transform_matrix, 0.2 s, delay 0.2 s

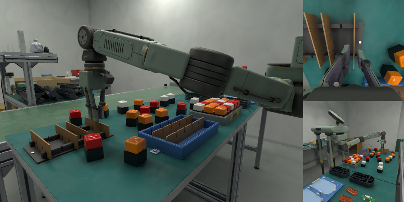R 702 392 73, 1 0 -100, 3 -100 0, 17. Base. Camera 189 689 241, 65 -73 -21, -74 -67 0
matrix: 1.000 0.028 0.009 0.702 0.028 -1.000 0.003 0.392 0.009 -0.003 -1.000 0.073; gripper: 0.017
base: 0.000 0.000 0.000

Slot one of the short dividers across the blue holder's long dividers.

matrix: 1.000 0.028 0.001 0.701 0.028 -1.000 -0.002 0.390 0.001 0.002 -1.000 0.049; gripper: 0.009
